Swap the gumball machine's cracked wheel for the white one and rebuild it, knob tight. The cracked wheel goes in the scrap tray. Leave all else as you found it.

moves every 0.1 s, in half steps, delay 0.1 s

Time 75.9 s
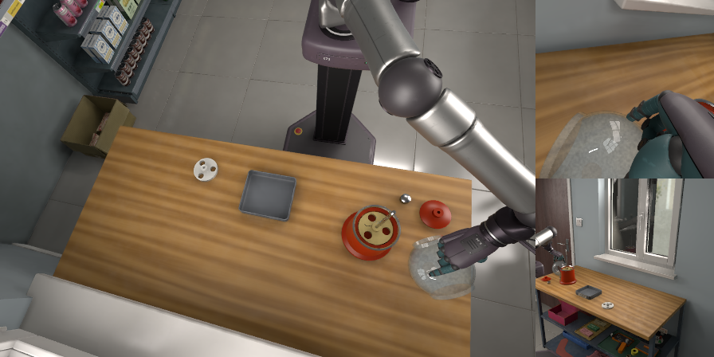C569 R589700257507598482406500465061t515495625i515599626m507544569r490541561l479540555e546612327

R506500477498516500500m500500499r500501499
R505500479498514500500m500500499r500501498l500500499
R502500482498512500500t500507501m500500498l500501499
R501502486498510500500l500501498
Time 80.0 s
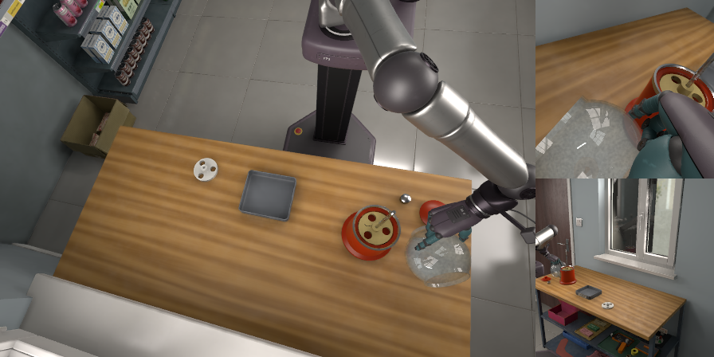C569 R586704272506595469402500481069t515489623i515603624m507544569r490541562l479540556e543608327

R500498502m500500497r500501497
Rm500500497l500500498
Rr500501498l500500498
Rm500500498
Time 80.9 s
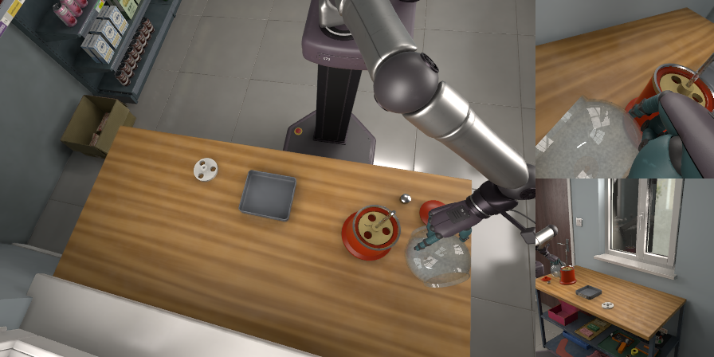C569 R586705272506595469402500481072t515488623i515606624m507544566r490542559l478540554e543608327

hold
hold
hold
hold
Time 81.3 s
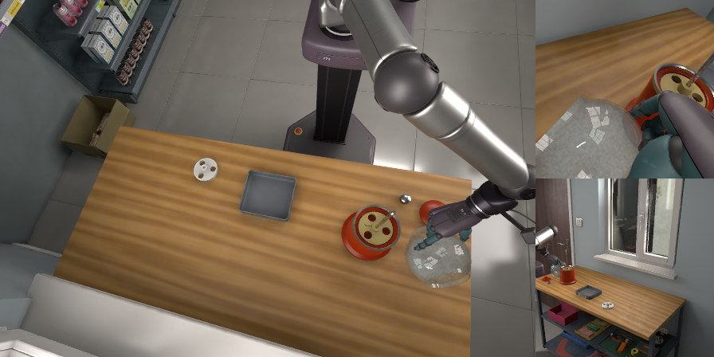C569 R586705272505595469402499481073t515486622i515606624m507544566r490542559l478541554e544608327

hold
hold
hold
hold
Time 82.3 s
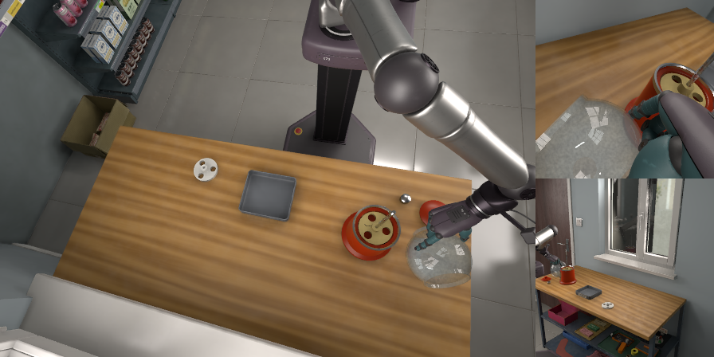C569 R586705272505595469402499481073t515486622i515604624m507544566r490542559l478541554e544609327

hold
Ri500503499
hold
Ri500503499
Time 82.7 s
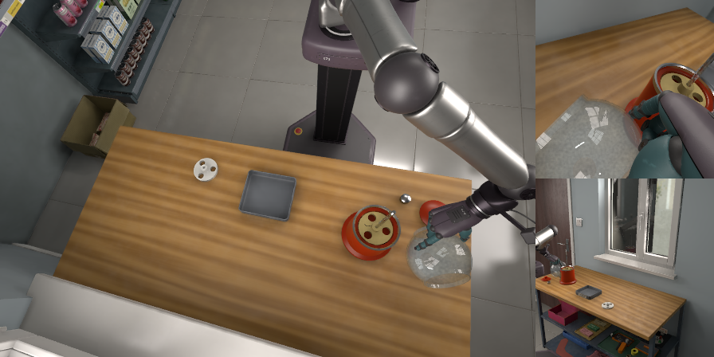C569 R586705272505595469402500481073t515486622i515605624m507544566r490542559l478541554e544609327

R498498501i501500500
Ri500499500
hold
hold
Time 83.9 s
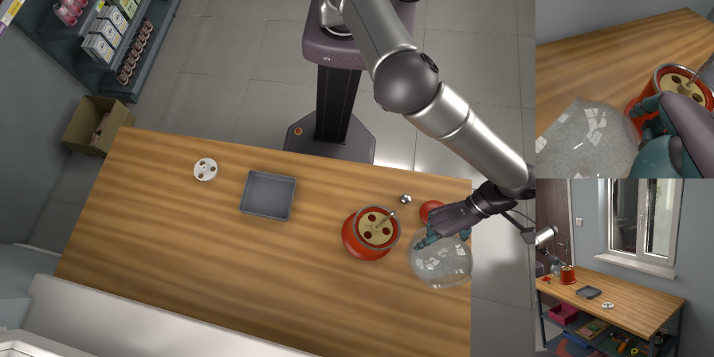C569 R586704272506595469402500481074t515486622i515606623m507544566r490542559l478541554e543608327

R498480516500502500500m500500503r500500502l500500502
R496480526496504499500m500499505l501499504
R497492536492510498500t500501500m500500505
R498506543488514497500m500500504r500500502l501499503
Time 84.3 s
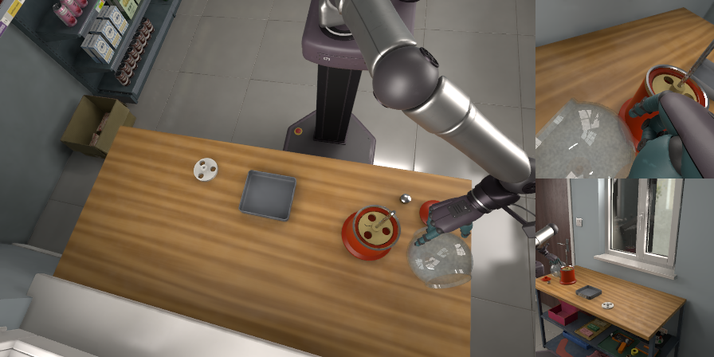C569 R586702275505594468401500483073t515486622i515606623m507543570r490542561l479540557e543606328

R500514543486514497500l500500502
R502514535488512497500m500500502r500500502l500500502
R501508523
Rt500500501r500499501
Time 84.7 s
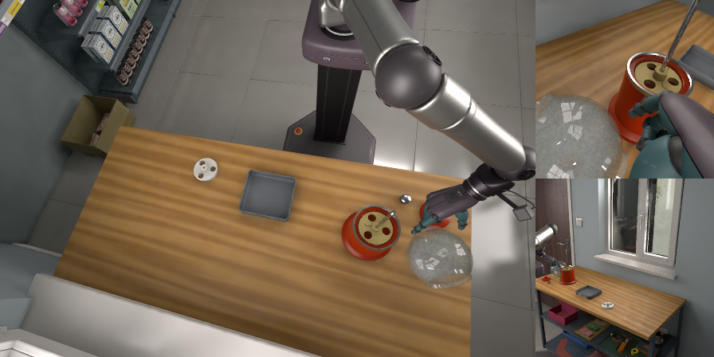C569 R586704282504592460400501491072t515487622i515606623m507544574r490542564l479539559e544605328

Rr500499501
hold
Rr500499501
hold
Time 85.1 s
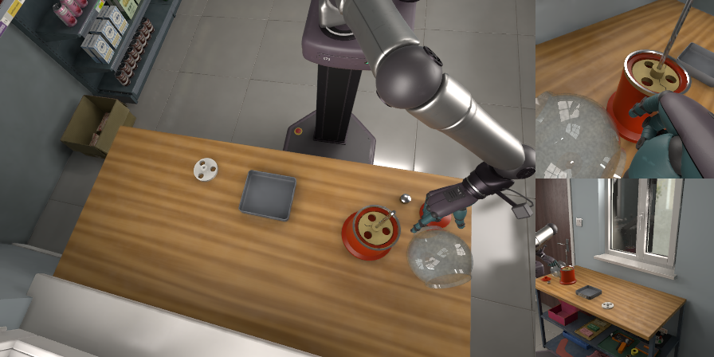C569 R586704282504592460400501492072t515487623i515606623m507544574r490540565l479539560e544606328

Rr500499501
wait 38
R501518506492502500500t500503501i500497501
R502536509485502501500
R503550511484502500500
R502548509484502500500
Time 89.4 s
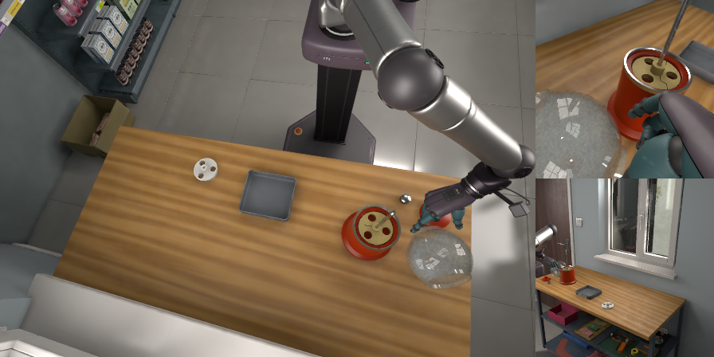C569 R586707283503590457400500492069t515489623i515604624m507544574r490540566l479539560e546608328

R501544506
R500538502
R499532498498500500500
R499532498
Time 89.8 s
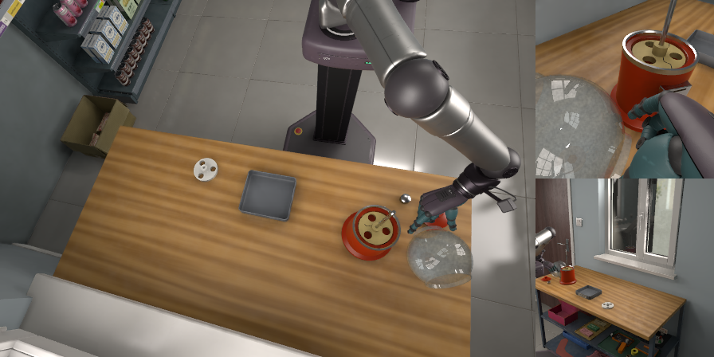C569 R587716283503587450400499493068t515490624i515603624m507544574r490540566l479539560e550614328

R499532496
R499530496
R499518498
hold
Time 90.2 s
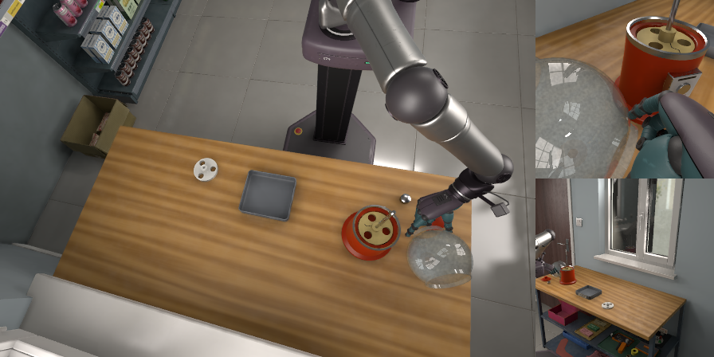C569 R587722282503586450400500493067t515491624i515603624m507544574r490540566l479539560e551619328

hold
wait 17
Rt500504501i500495501
R499500504t500515500i500484501
Rt500514501i500485501
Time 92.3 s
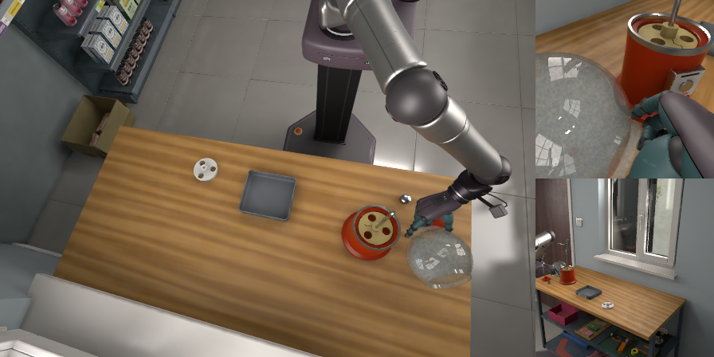C569 R587723282503586450400500493066t515491624i515602624m507544574r490540566l479539560e551619328

Rt500511500i500489500
Rt500505501i501493501l500500499
Rt500517501i501482501m500500497r500500497l500500497
Rt501529499i502472498
Rt501529499i502472498m500500497r500500497l501500497
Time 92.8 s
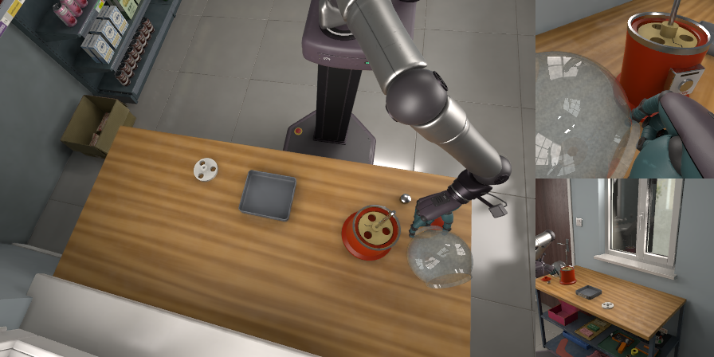C569 R587723282503586450400500493051t515501625i515590626m507544573r490540565l479539558e552620328

Rt501530498i502471497m500500497r500500497l501501498
Rt501531498m500500497l501501498
Rm500500497r500500497l500500498
hold
Rt502530498m500500497r500500497l500500498
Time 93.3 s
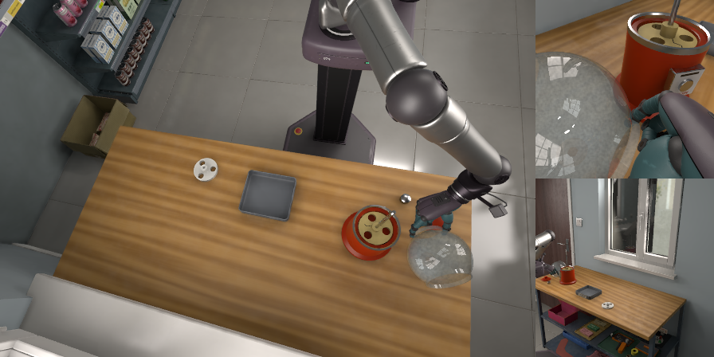C569 R587723282503586450400500493050t515502625i515589626m507544568r491540560l479540554e551620328

hold
Rm500500497r499501498l500501498
R498490501
R496478501502498500500
R496468501502498499500m500501499r500502499l500501499
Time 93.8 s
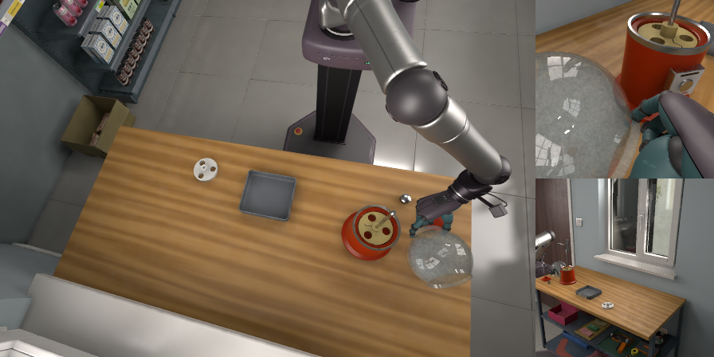C569 R587723282503587450400500493050t515502625i515589626m507544564r490541557l479541552e551619328

R494466501504498499500
R494466499
R497466497504500501500
R497466495
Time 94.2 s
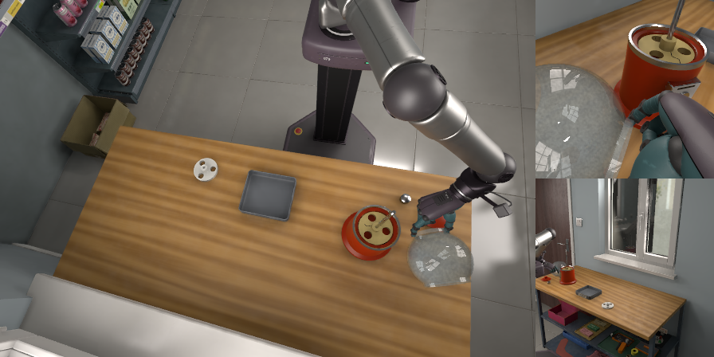C569 R586718281504588452400500492050t515502625i515589626m507545563r490542556l478542551e549615327

R498466493502500500500
R495468488502500499500
R496468484502500499500
R495468480
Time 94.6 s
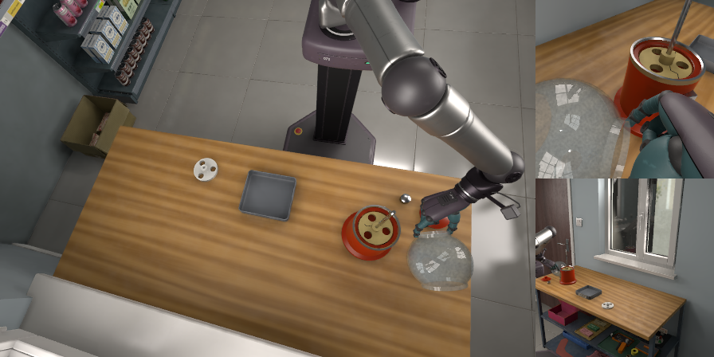C569 R586712280504589454400500492050t514502625i515589626m507545563r490542556l478542551e547611328

R494466474502500500500
R494466468
R493468463
R493472463500500500500
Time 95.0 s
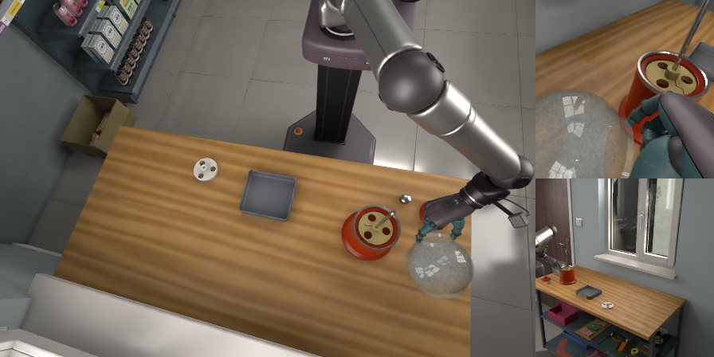C569 R585706275504590456400500492050t514502625i515589626m507545563r490542556l478542551e546608328

R493474461502500500500
R491476461
R492478459
R492480459500500500500t504530498r500501500
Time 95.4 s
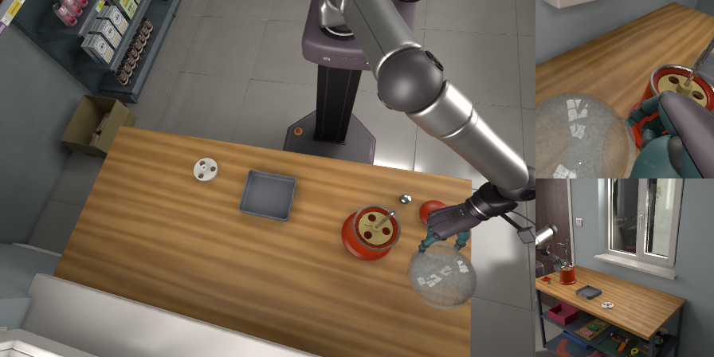C569 R584702267503590457400500492050t514502625i515589626m507545563r490542556l478542551e545608328

R494482457
R494486457502500499500
R492488457
R494492457
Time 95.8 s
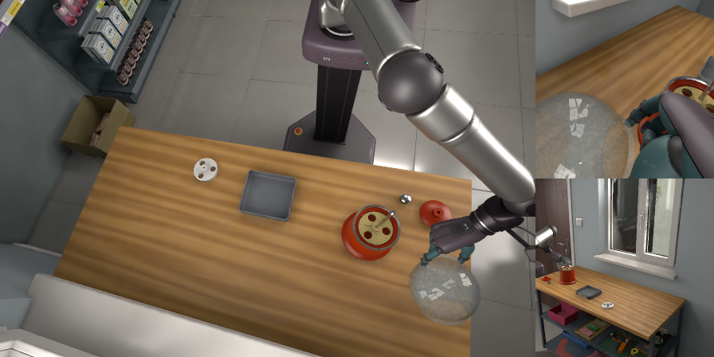C569 R583700259503591459400500492050t515502625i515589626m507545563r490543556l478542551e546609328

R496492456500500500500
R500496459
R501498461502500500500
R501500463
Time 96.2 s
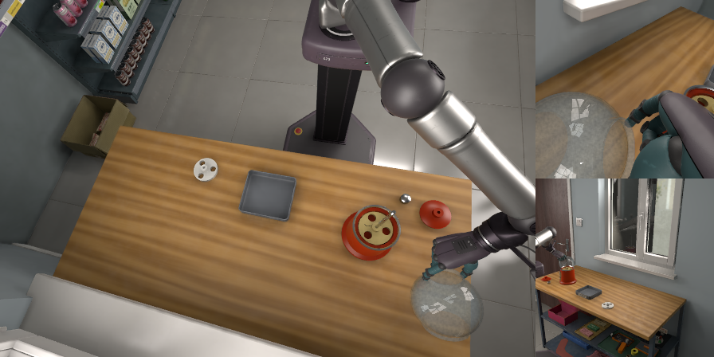C569 R582699251503592460400500492050t515502625i515589626m507545563r490543556l478542551e548613327

R502502467
R501502469
R501504471500500500500
R502504474
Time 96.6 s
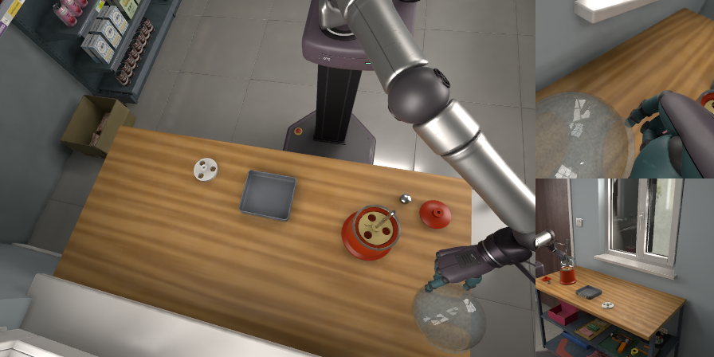C569 R583700244503592461400500492050t515502625i515589626m507545563r490543556l478542551e553619328

R500506475500500500500
R500504484
hold
hold
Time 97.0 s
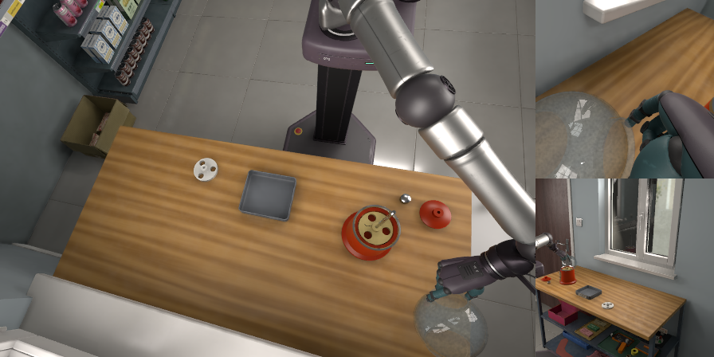C569 R583701239503593462400500492050t515502625i515589626m507545563r490543556l478542551e558626329

hold
hold
hold
hold
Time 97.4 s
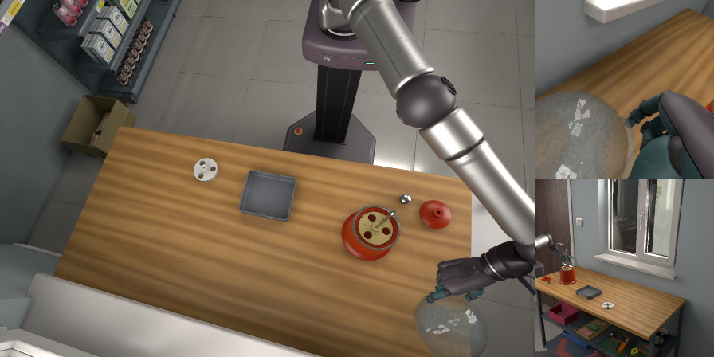C569 R583702239503593462400500492050t515502625i515589626m507545563r490543556l478542551e558626330

R497494503
hold
hold
hold
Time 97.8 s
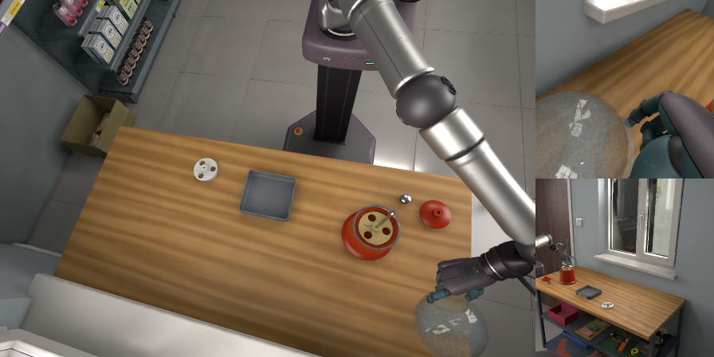C569 R583701239503592462400500492050t515502625i515589626m507545563r490543556l478542551e558626329

R497494503501496502500
R499492504505492505500
R499490506508486508500
R500488508510482511500
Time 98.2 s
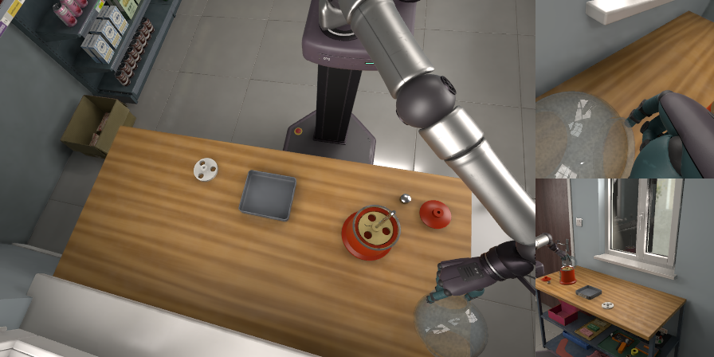C569 R583701239502593464401499490050t515502625i515589626m507545563r490543556l478542551e558626330

R498486508513478514500
R498486508515474514500
R500486510517470516500
R500484510518468517500
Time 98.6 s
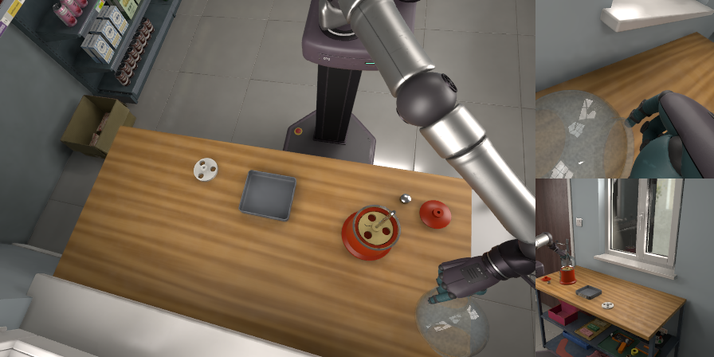C569 R583699240499596472403492477050t515502625i515589626m507545563r490543556l478542551e558624329

R501484511518468519500
R501486511520468519500
R501490511520468519500
R501490511520468519500
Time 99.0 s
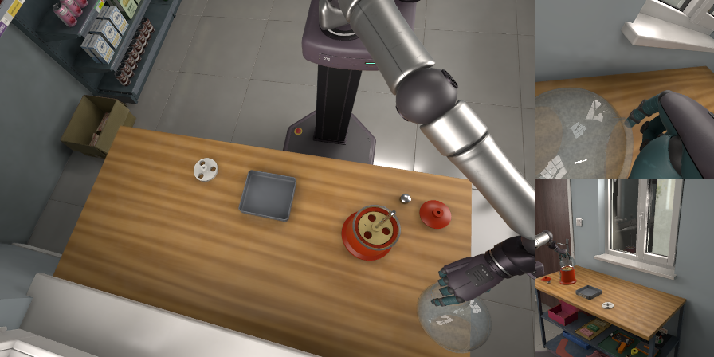C569 R583698242492598483411485456050t515502625i515589626m507545563r490543556l478542551e557621329

R501490511518468519500
R501490513518466519500
R501492513518468519500
R501496513520468519500
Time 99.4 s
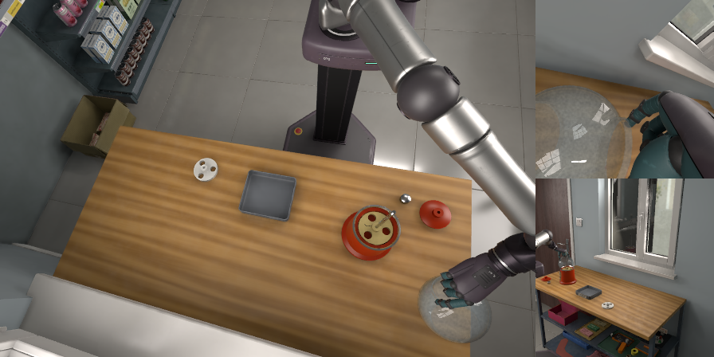C569 R584696244482598493425482437050t516502625i515589626m507545563r490543556l478542551e556619329

R501496513520468519500
R503498513520468517500
R501498513518468517500
R501500513518468517500
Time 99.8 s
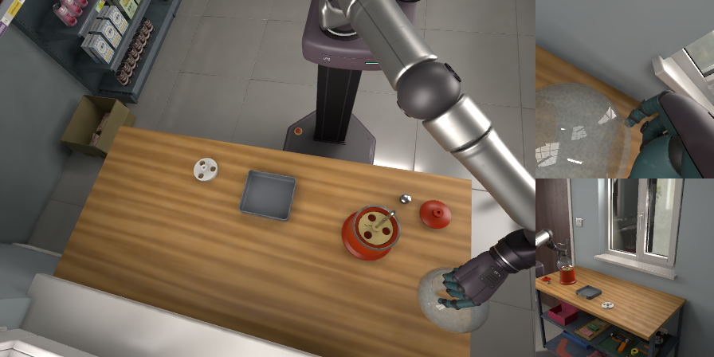C569 R584696246470596501442483420050t516502625i515589626m507545563r490543556l478542551e556617329

R501502515518468519500
R502504515520468519500t501531498
R502504515518470517500
R503504513517472514500
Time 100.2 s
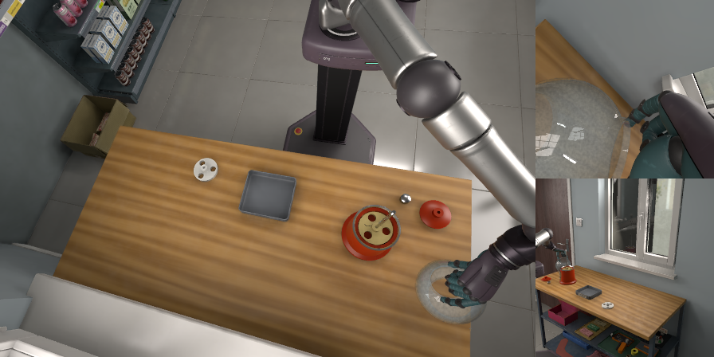C569 R584697248458591506461488408050t516502625i515589626m507545563r490543556l478542551e555616329

R500502510514478512500
R500502508510482511500
R500500508508486508500
R501500506507488506500
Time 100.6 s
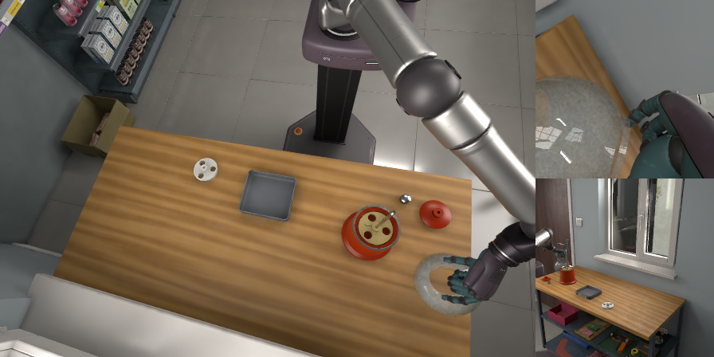C569 R584698250449586507477495403050t516502625i515589626m507545563r490543556l478542551e555615329

R501500506
hold
Rt500530498
hold
